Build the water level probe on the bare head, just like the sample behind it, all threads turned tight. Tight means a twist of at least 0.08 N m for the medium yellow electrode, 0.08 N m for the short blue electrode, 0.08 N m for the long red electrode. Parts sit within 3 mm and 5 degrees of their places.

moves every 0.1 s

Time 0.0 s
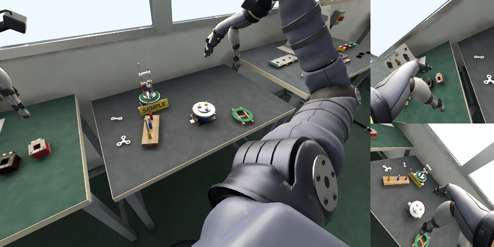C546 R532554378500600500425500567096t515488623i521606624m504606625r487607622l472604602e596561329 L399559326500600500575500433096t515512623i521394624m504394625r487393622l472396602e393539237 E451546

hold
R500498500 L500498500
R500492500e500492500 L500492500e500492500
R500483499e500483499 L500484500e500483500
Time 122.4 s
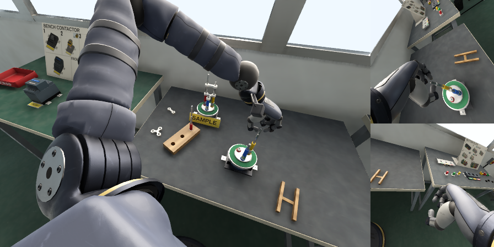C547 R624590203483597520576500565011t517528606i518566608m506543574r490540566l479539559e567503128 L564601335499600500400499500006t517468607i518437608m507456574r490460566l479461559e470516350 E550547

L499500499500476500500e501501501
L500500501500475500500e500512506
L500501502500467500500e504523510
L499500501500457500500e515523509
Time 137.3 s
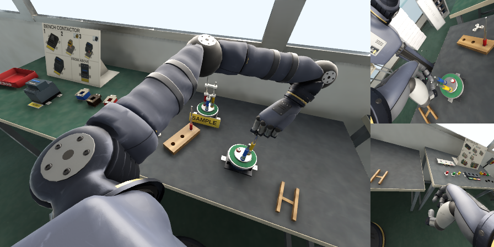C547 R624591203483597520576500565011t517528606i518566608m506543574r490540566l479539559e567503128 L564601333500600500586500550000t517463606i519447608m506455562r490457555l478458550e512542345 E550547

L501500501501463500500t500502500i500497500e481502510
L501500501500452499500t500504500i500496499e472502515
L501500501499448499500t500506501i499492500m500501502r500501502l500501501
L500499501499447499500m500502506r500503503l501503503e459498517
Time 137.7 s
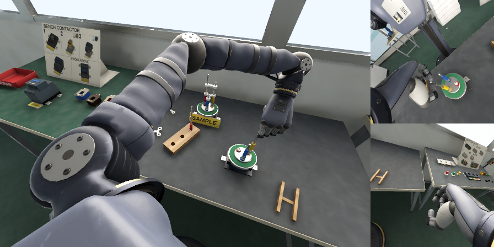C547 R624590203483597520576500565011t517528606i518566608m506543574r490540566l479539559e567503128 L565602333500600501537500593004t517467606i519442608m506455562r490457556l478458550e501543351 E550547

L500499501500447500500t500501500i499496500m500501508r500501505l500501504
L500499501500448499500m500501507r500501504l501502504e453493512
L500500501500448499500m500500506r500500507l501500505
L500499501499448499500m500500502e454489505
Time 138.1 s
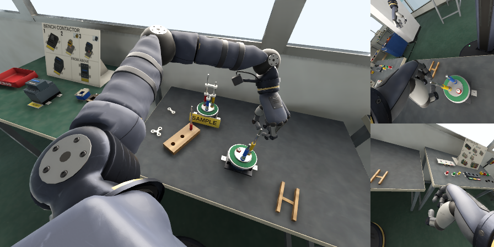C547 R624590203483597520576500565011t517528606i518566608m506543574r490540566l479539559e567504128 L565602334499600501459499591006t517468606i518437608m506457571r490459562l479461556e481540356 E550547

L500499501499451499500m500500502l500500503
L499499501500455499500m500500502l500500502e471478497
L499500500500462499500
L500499499500468499500
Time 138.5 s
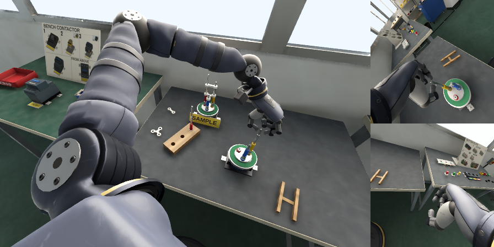C547 R624591203483597520576500565011t517528606i518566608m506543574r490540566l479539559e567503128 L565602335499600500411500545006t517468606i518437608m506457574r490459565l479461559e469531356 E550547

L500500500500471500500r500501501e500466489
L499500500500472500500e506464487
L499499500500473500500e505476490
L499500499500474500500e502494497
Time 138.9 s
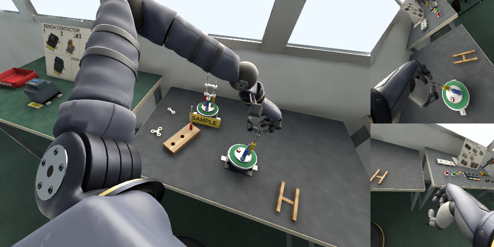C547 R624590203483597520576500565011t517528606i518566608m506543574r490540566l479539559e567504128 L564602335500600500400500508006t517468606i518437608m506457574r490460566l479461559e470518351 E550547

L499500500500474500500e500508503
L499500501500471500500e502517507
L499500501500462500500e510525509
L500500501500453500500
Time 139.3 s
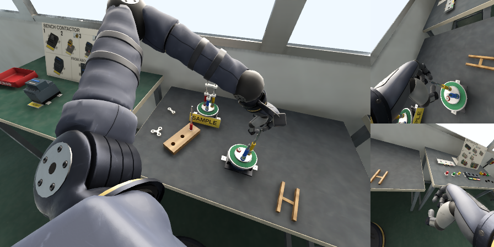C547 R624590203484597520576500565011t517528606i518566608m506543574r490540566l479539559e567503128 L564601335499600499406499465006t517468606i518437608m506457574r490460566l479461559e471525354 E550547

L500499500501449500500
L500499498501448500500
L499500498500447500500
L499501499500447501500e550498485
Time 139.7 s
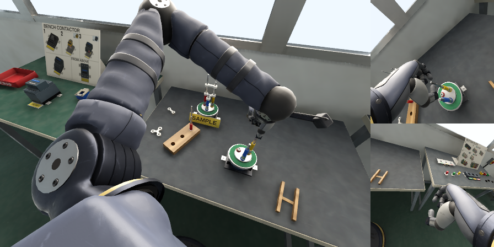C547 R624590203483597520576500565011t517528606i518566608m506543574r490540566l479539559e567503128 L563601335501600500467500406006t517468606i518437608m506457574r490460566l479461559e489525351 E550547

L499501499500447502500e547496482
L499501498500447501500e542498481
L500500497499447501500
L500500497499448501500e530501483
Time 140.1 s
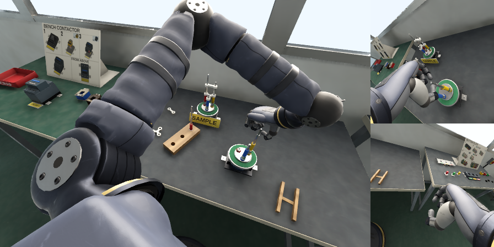C547 R624591203483597520576500565011t517528606i518566608m506543574r490540566l479539559e567503128 L563601334501600500545500411006t517468606i518437608m506457574r490460566l479461559e507525344 E550547

L500501497499448501500e526496482
L500500498500453501500e522488479
L500500499500472500500e513488485
L501498500500491500500
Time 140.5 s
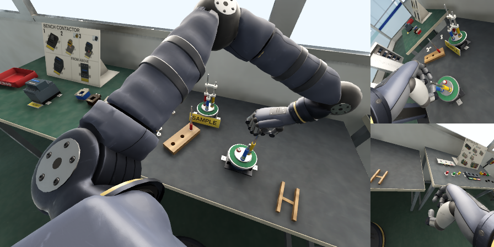C547 R624590203483597519576500565011t517528606i518566608m506543574r490540566l479539559e567503128 L563601333500600501590500456006t517468606i518437608m506457574r490460566l479461559e516521336 E550547

hold
hold
Lt500495500i500505500
hold
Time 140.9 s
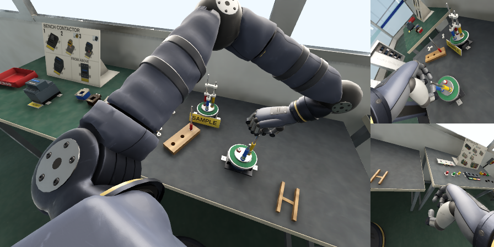C547 R624590203483597520576500565011t517528606i518566608m506543574r490540566l479539559e567503128 L563601334500600500590500457005t517467606i518438608m506457574r490460566l479461559e516521336 E550547

Li500505500
Li501505500
Li500505500
Lt501504500i501505500
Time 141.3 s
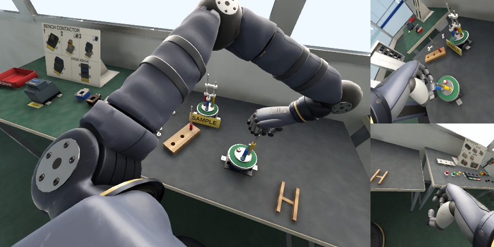C547 R624590203483597520576500565011t517528606i518566608m506543574r490540566l479539559e567503128 L563601334500600500590500457000t517464606i519445608m506457574r490460566l479461559e516521336 E550547

Lt501500499i501503498
Lt501492495i502508494m500500498r500500498l500500498
Lt502485492i503513490m500500497r500500497
Lt502485491i503514490m500500497l501500497
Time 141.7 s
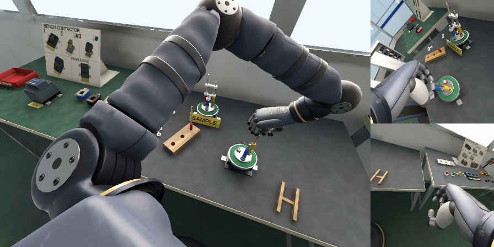C547 R624590203483597520576500565011t517528606i518566608m506543574r490540566l479539559e567503128 L563601334500600500590500457000t518463605i519447607m507457572r490460564l479461558e516521336 E550547

L500500500500505500500t502485492i503515490m500500497r500500497
L500500500500525499500m500500497r500500497l501499498
L500500501500545499500m500500497l500500498
L500500502500552500500m500500497r500500497l500500498e479484506
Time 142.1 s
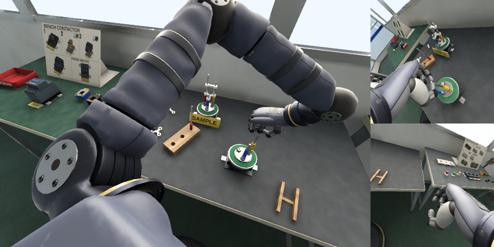C547 R624590203483597520576500565011t517528606i518566608m506543574r490540566l479539559e567503128 L563601334500600500561500421000t518462605i519446608m507457568r491460561l479460555e513519337 E550547

L500500502500553500500
L500500502500554500500m500500497r500500497l500499498
L501500502500554500500e460504522
L501500501500553500500m500500497r499499498l500499498
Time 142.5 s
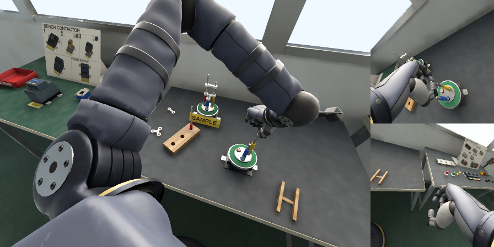C547 R624590203483597520576500565011t517528606i518566608m506543574r490540566l479539559e567503128 L563601335500600500483500402000t518462606i519446608m507457565r491460558l479460553e499516344 E550547

L502500501500553500500e449518526
L502500501500553500500
L502500501500552500500m500499499r500499499l500499499
L502500500500547500500e461510508
